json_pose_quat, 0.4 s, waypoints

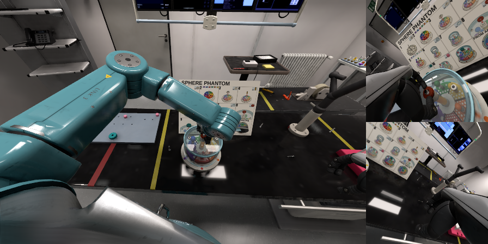R 393 -326 201, 0 1 -100, 100 0 0, 40, tips 15 19 125, 21 74 125, 4 75 125. L 442 81 137, 1 2 -100, -75 -66 -2, 12, tips 17 -28 107, 18 -65 108, 6 -45 63. Base. Head 23 45. Camera 103 32 562, 65 27 -71, 39 -92 0
{"right": {"position": [0.393, -0.326, 0.201], "rotation": [0.002, -0.708, -0.706, -0.002], "gripper": 0.040, "thumb": [0.015, 0.019, 0.125], "index": [0.021, 0.074, 0.125], "middle": [0.004, 0.075, 0.125]}, "left": {"position": [0.442, 0.081, 0.137], "rotation": [0.011, -0.911, 0.412, -0.001], "gripper": 0.012, "thumb": [0.017, -0.028, 0.107], "index": [0.018, -0.065, 0.108], "middle": [0.006, -0.045, 0.063]}, "base": [0.000, 0.000, 0.000], "head": [0.400, 0.788]}

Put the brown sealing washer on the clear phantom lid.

{"right": {"rotation": [0.002, -0.711, -0.703, -0.002], "index": [0.021, 0.074, 0.126]}, "left": {"position": [0.442, 0.081, 0.133], "gripper": 0.000, "thumb": [0.018, -0.030, 0.105], "index": [0.019, -0.060, 0.106], "middle": [0.006, -0.044, 0.063]}, "base": [0.000, -0.001, -0.001], "head": [0.402, 0.788]}
